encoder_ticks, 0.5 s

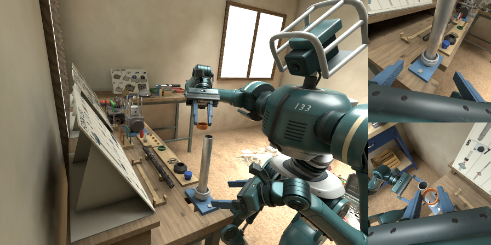R joints 87 52 -62 123 -82 64 7, 413 -60 284, 29 69 -66, 92 -39 0, 35. L joints -2 21 -14 136 -128 70 -24, 374 54 76, 44 -76 -47, -86 -50 0, 110. Torso joints 308. Base. Camera 722 462 488, -40 -86 -33, -91 40 7
3039,2641,1345,3450,1115,2776,2123,35,2029,2289,1886,3597,589,2840,1770,110,308,0,0,2048

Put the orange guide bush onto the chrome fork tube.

3043,2563,1324,3435,1072,2764,2155,26,2029,2289,1886,3596,590,2839,1770,110,308,0,0,2048
